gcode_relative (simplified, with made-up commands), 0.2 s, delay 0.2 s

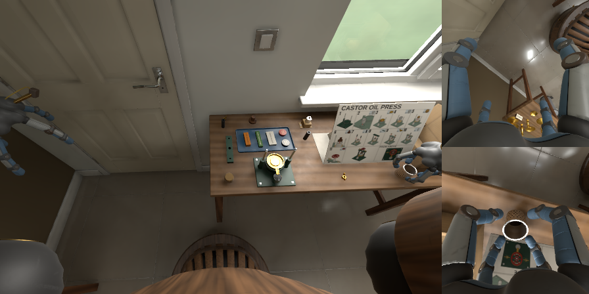R 445 -895 51, 0 1 -100, 51 86 1, 77, tips 0 -48 179, 48 0 179, 0 48 178, -49 0 179. L 500 607 316, 0 0 -100, 0 -100 0, 195, tips 0 110 179, 110 0 179, 0 -110 179, -110 0 179. Base. Camera 104 -5 855, 54 -3 -84, -5 -100 0

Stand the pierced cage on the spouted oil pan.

T1 G91 G1 X0.0 Y0.0 Z0.0 A0.0 B0.0 C0.0 S66.9
T1 M100 (thumb) 0.0 2.0 0.0
T1 M100 (index) -2.0 0.0 0.0
T1 M100 (middle) 0.0 -2.0 0.0
T1 M100 (ring) 2.0 0.0 0.0
